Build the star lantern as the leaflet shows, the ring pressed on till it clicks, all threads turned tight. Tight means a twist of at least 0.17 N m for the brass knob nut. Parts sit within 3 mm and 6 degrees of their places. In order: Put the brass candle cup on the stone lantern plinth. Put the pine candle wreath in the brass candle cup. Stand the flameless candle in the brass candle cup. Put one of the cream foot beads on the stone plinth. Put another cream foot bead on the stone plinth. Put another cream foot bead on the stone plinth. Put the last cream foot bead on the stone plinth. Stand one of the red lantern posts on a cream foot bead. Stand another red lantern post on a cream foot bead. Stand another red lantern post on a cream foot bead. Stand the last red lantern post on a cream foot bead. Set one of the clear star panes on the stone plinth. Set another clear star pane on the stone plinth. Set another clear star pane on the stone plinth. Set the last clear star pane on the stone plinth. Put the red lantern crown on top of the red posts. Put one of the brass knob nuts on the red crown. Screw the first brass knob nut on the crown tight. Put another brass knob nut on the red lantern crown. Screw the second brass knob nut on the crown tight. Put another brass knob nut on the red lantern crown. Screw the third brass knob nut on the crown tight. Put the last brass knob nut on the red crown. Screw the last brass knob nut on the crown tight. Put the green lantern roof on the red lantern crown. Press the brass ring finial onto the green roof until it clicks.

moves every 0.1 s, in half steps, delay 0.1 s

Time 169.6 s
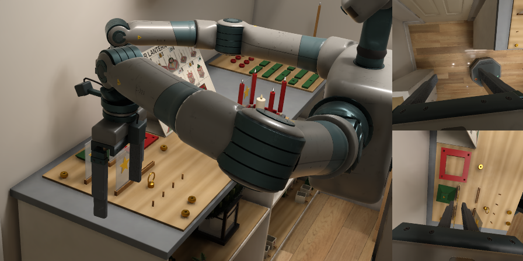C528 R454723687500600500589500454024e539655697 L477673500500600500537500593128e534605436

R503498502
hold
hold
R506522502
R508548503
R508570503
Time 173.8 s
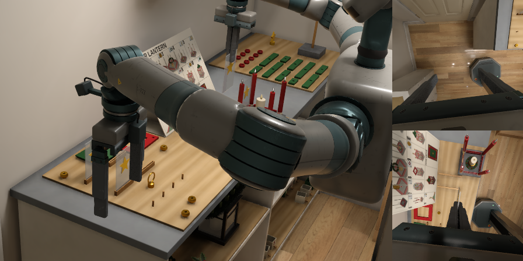C528 R549690745500600500589500454001e631645741 L477673501500600500537500593128e534605437

R640452584
R641452582
R640452581
R639454582501498498500
R634464579
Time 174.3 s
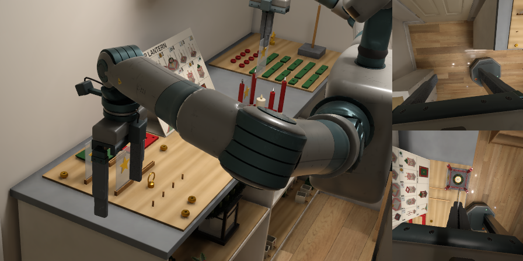C528 R577680763500600500589500455001e653644738 L477673501500600500537500593128e533605437

R608514564
R575572543
R540624521e555514482
R517650508e544514486
R506660499e530512491
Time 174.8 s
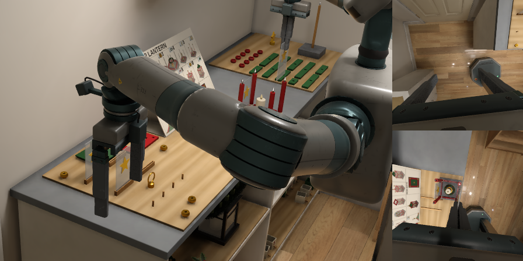C528 R592695772501600500589499455001e666646734 L477673501500600500537500593128e533605437

R502658497e519508495
R504640498e510506497
R502614497e500506500
R501578498e496504502
R500546497e496502502
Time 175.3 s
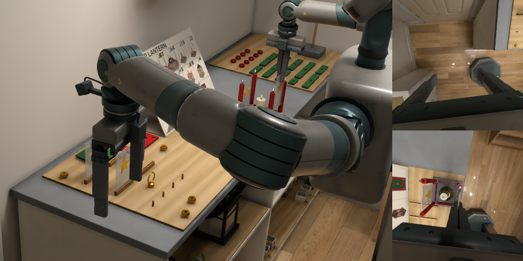C528 R592723772501600500589499455001e667647733 L477673501500600500537500593128e533605437

R500526497e497502500
R501516498
hold
R501502498
hold
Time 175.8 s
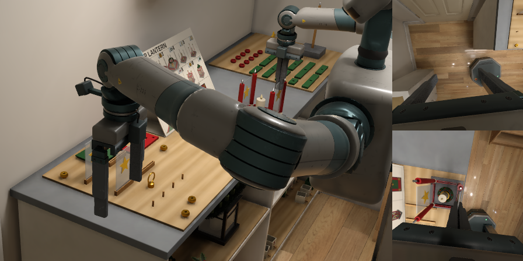C528 R592727772500600500589500455001e667647733 L477673501500600500537500593128e533605437

hold
hold
hold
R501496496
R499496494
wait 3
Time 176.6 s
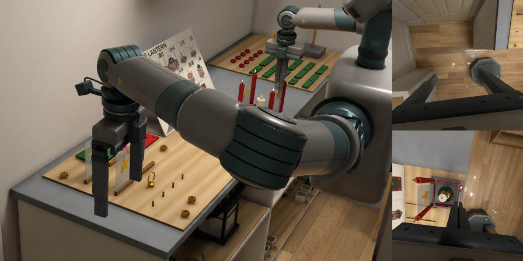C528 R592727771500600500589500455001e667647733 L477673501500600500537500593128e533605437

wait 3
R501500498
R501504498
hold
hold
R501502498
R501506498
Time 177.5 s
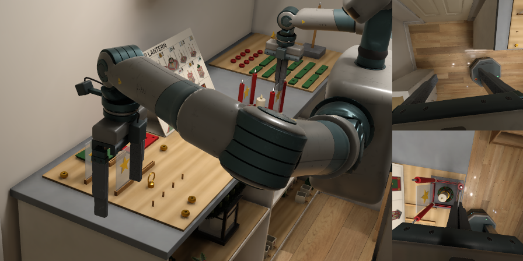C528 R592728771500600500589500455001e667647733 L477673501500600500537500593128e533605437

R502508497
R502510497
R502512497
R503518500499500502500
R503524500
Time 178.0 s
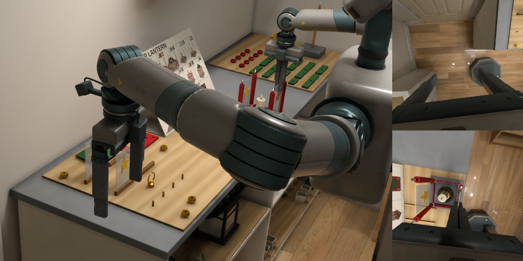C528 R592729771501600502589500455001e667647734 L477673500500600500537500593128e533605437

R504530501
hold
hold
hold
R506528505
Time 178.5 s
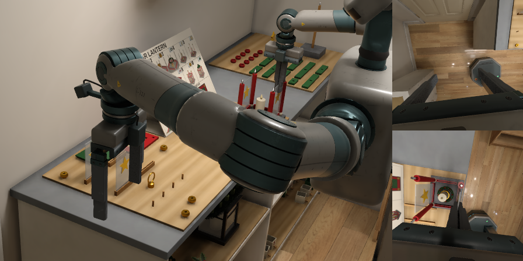C528 R591729770501600502589500455002e666647734 L477673500500600500537500593128e533605437

hold
hold
R505516504
R504504501499500502500
R503494500
R502484497
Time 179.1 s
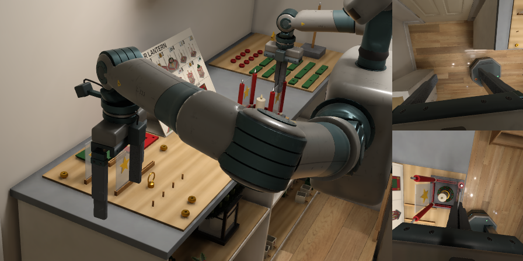C528 R591729771501600502589500455001e667647734 L477673500500600500537500593128e533605437

hold
R502484497
hold
hold
hold
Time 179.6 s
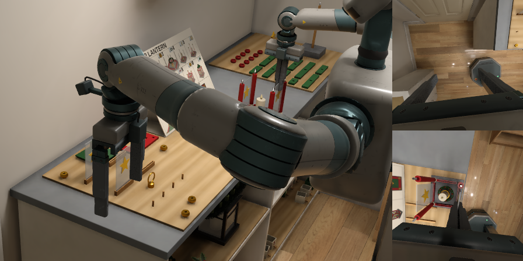C528 R592727770500600501589501455001e668647733 L477673501500600500537500593128e534605437

hold
hold
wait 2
R503500500
R503502502
R505502504
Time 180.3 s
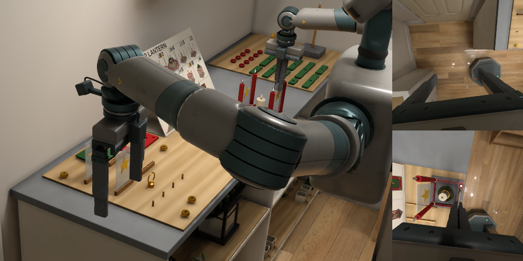C528 R592727771500600501589501455001e667647733 L477673501500600500537500593128e533605437

hold
hold
R501502498
R501506498
R501510498
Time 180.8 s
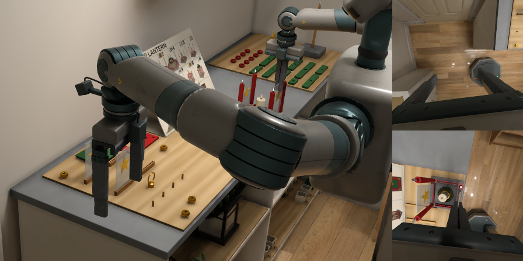C528 R592728771500600501589501455001e667647733 L477673501500600500537500593128e533605437

R501510498
R501512498
R501516498
R503522500
R503526500497500500500
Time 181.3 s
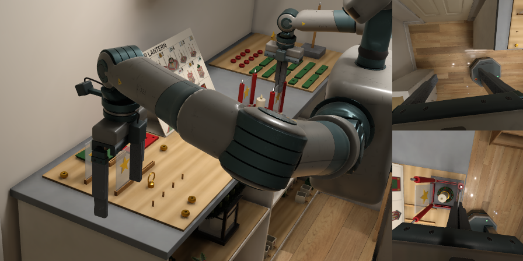C528 R592729771501600502589501455001e667647733 L477673500500600500537500593128e533605437

hold
R503526502
hold
R505526504
hold
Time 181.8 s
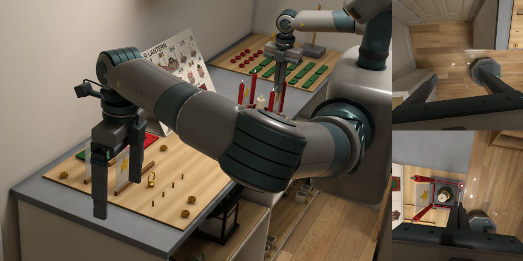C528 R591729771501600503589500455001e666647734 L477673500500600500537500593128e533605437

hold
R504514501496500502500
R503502500499500502500
R503492500500500500500
R501482498
R502480497503500500500
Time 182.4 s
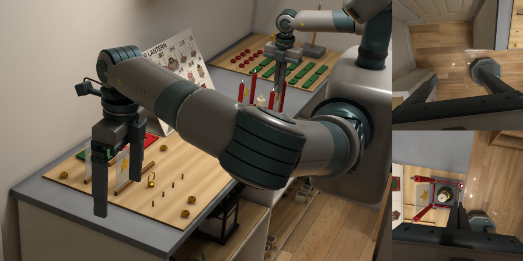C528 R591729771502600502589500455001e667647734 L477673501500600500537500593128e533605437

hold
hold
hold
hold
hold
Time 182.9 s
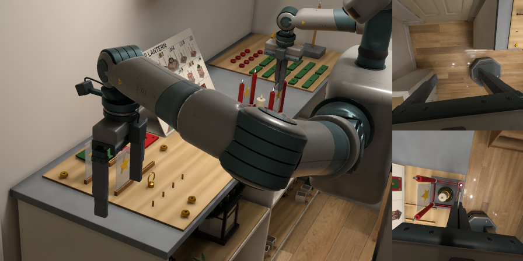C528 R592727770502600504589500455001e667647733 L477673501500600500537500593128e533605437

hold
hold
hold
R501498498
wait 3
R503500500499500502500
R503500502496500502500
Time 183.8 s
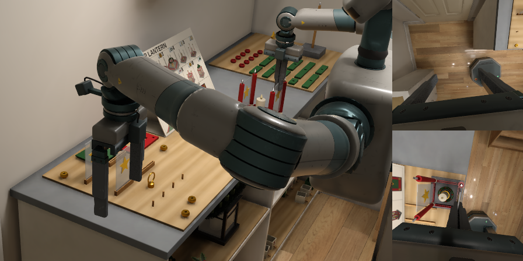C528 R591727771502600504589500455001e667647733 L477673501500600500537500593128e533605437

R506500505495500504500
R505500506495500504500
hold
hold
R503502500
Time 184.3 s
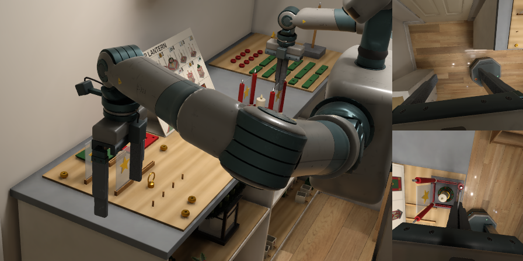C528 R592727772499600500589500455001e667647733 L477673501500600500537500593128e533605437

R503506500
R503510500
R501512498
R501514498
R501516498
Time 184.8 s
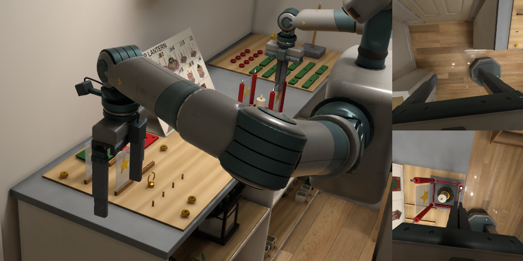C528 R592729771500600500589500455001e667647733 L477673501500600500537500593128e533605437

R501522498500500500500
R501526498
R503528500
hold
hold
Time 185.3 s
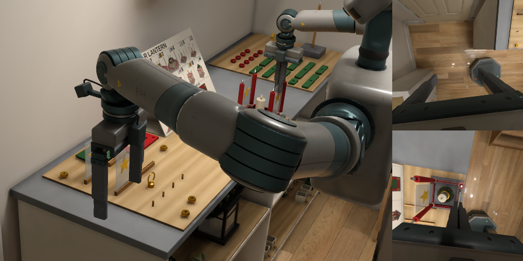C528 R592729771501600503589500455001e666647734 L477673500500600500537500593128e533605437

hold
R503514502496500502500
R503502500499500502500
R503492500
R501482498500500500500
R502480497
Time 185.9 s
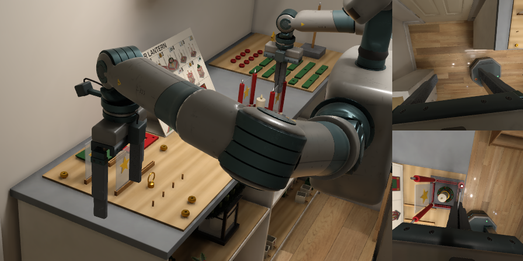C528 R592729771501600502589500455001e667647734 L477673501500600500537500593128e533605437

R502484497503500500500
hold
R501496498
hold
hold
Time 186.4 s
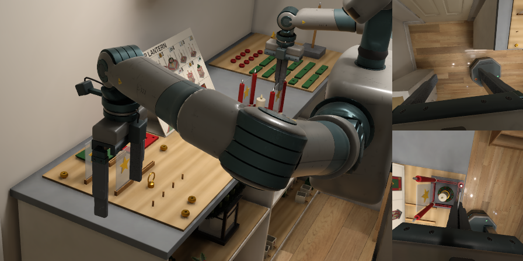C528 R592727771501600503589500455001e667647733 L477673501500600500537500593128e533605437

hold
R503500500499500502500
R503500500498502503500
hold
R503500500
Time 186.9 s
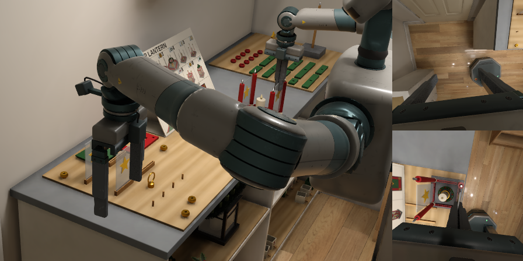C528 R592727771500600501589501455001e667647733 L477673501500600500537500593128e533605437

R501504498
R501508498498500499500
R501510498
R501510498
R503512500
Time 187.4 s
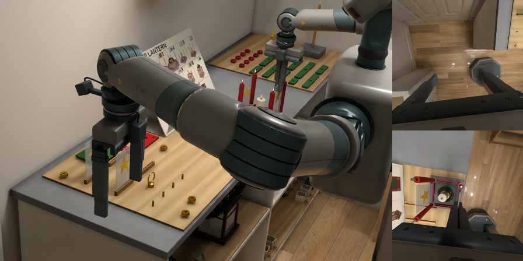C528 R592729771500600500589500454001e667647734 L477673501500600500537500593128e533605437

R503514500
R503520500
R503526502
hold
hold
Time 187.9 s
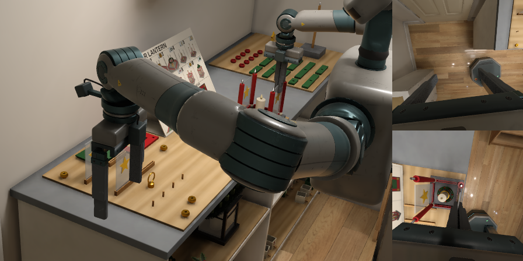C528 R591729771501600502589500454001e666647734 L477673500500600500537500593128e533605437

hold
hold
hold
hold
R503514502498500503500
R503502500499500502500
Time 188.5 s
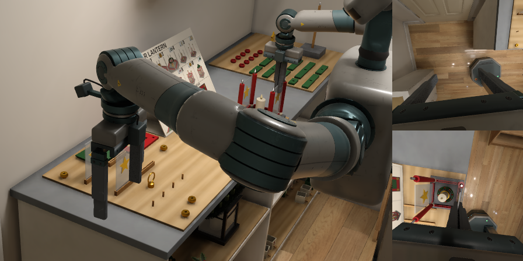C528 R591729771501600502589500454001e666647734 L477673500500600500537500593128e533605437

R503490500
R501482498500500500500
R501480498
hold
hold
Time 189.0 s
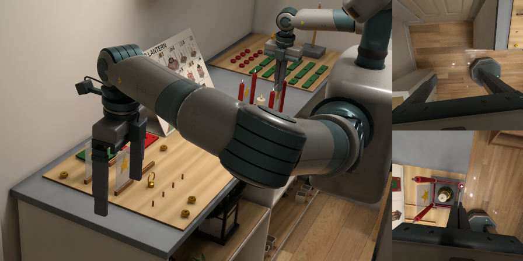C528 R592727771501600502589500454001e667647734 L477673501500600500537500593128e534605437

hold
hold
hold
hold
hold
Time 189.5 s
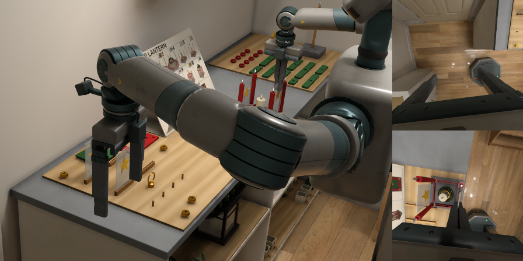C528 R591727771501600502589500454001e667647734 L477673501500600500537500593128e533605437

hold
R503500500499500502500
R503500502498498503500
R503502502
R503500502
R503500500499500502500
R503502500
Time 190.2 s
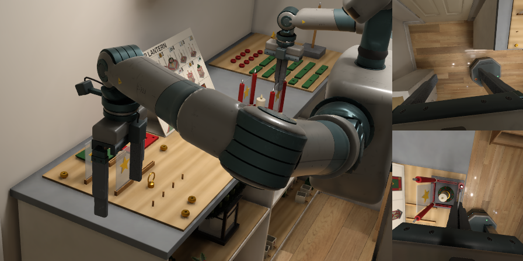C528 R592728771500600501589500455001e667647733 L477673501500600500537500593128e533605437

R501506498
R501508498
R501510498
R501512498
R501516498
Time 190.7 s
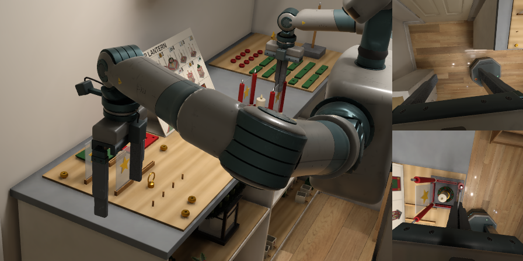C528 R592729771500600500589500455001e667647734 L477673501500600500537500593128e533605437

R501520498
R503526500
hold
hold
hold
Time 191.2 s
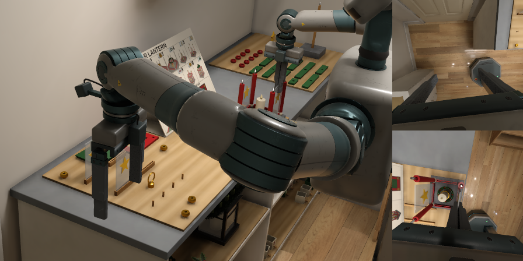C528 R592729771501600503589500455001e666647734 L477673500500600500537500593128e533605437

hold
R504512501496500502500
R503500500499500502500
R502490497500500500500
R502482497
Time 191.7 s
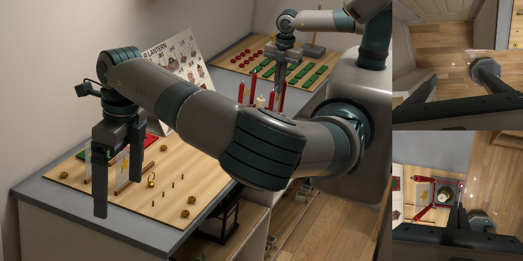C528 R591729771501600502589500455001e667647734 L477673501500600500537500593128e533605437

R502480497
R502484497503500500500
hold
hold
R501498498
